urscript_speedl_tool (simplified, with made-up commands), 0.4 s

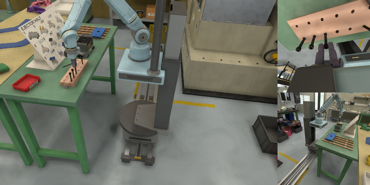R -365 678 1079, 0 100 0, 13 0 99, 11. Base. Camera 1597, 3 63 78, 100 -4 0

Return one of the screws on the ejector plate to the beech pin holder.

speedl(in_tool([0.000, -0.001, 0.012, 0.00, 0.00, 0.00]), a=5)
rq_move(231)
set_base([0.000, 0.000, 0.000])
